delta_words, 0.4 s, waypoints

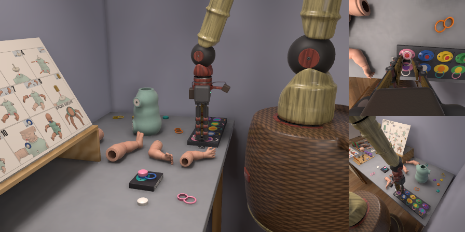R 96 399 1102, 0 100 0, 15 0 99, 31. Base. Camera 437, 0 29 96, 100 1 0

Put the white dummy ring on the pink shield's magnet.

R right 0 tipaway 0 open 15 B500500500
